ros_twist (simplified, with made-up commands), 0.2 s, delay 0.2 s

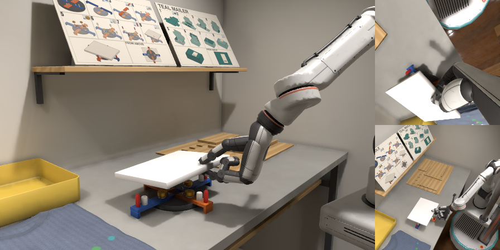R 327 488 113, 82 51 -26, -24 -11 -97, 0, tips 22 55 176, 24 85 177, 9 64 89, -15 61 79, -31 60 72. Base. Camera -278 972 358, 81 -56 -18, -57 -82 0

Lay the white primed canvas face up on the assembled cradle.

twist: {linear: {x: -0.001, y: -0.002, z: -0.007}, angular: {x: 0.00, y: 0.00, z: 0.00}}
gripper: {position: 0.000}
thumb: {thumb_x: 0.000, thumb_y: 0.000, thumb_z: 0.000}
index: {index_x: 0.000, index_y: 0.000, index_z: 0.000}
middle: {middle_x: 0.000, middle_y: 0.000, middle_z: 0.000}
ring: {ring_x: 0.000, ring_y: 0.000, ring_z: 0.000}
little: {little_x: 0.000, little_y: 0.000, little_z: 0.000}
cmd_vel: {linear: {x: 0.000, y: 0.000}, angular: {z: 0.00}}
